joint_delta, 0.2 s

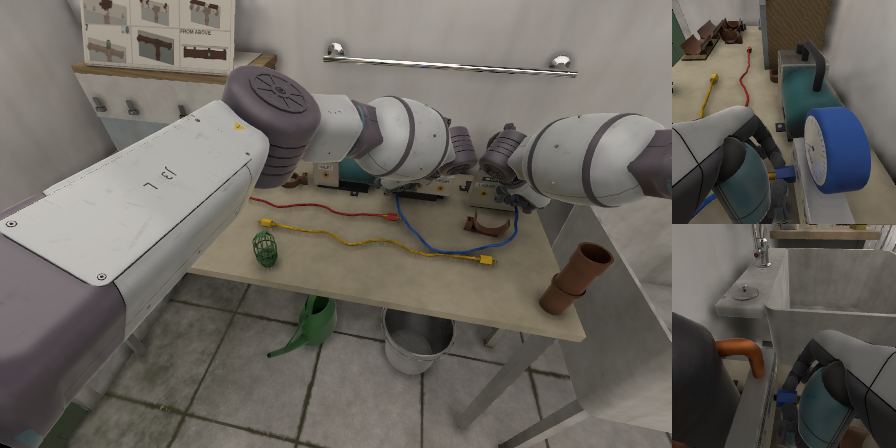R joints 121 22 -124 62 -112 69 -21, 991 -265 44, 49 10 -87, -9 -98 -16, 3, tips 19 41 132, 27 73 134, 9 56 78. L joints 118 3 -119 52 -109 82 -10, 970 46 45, 51 -4 -86, 21 -96 17, 3, tips 20 -41 133, 27 -74 134, 9 -56 79. Torso joints 416. Base. Head 16 43. Camera 219 22 593, 70 19 -68, 27 -96 0

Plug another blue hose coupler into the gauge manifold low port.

R490483506463507494478497t508524487i505477485m500501500 L490484502456502491473497t508474486i506525486m500500500
